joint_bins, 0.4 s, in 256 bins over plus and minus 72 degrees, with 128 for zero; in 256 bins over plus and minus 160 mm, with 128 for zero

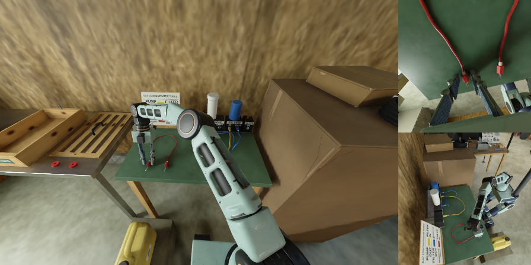R joints -26 66 41 51 -23 84 -127, 441 442 26, -32 -1 -95, 3 -100 0, 32. Torso joints 250. Base. Head 3 41. Camera 5 140 615, 76 4 -65, 6 -100 0

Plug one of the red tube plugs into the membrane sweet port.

128 128 128 128 128 128 129 0 128 128 128 128 128 128
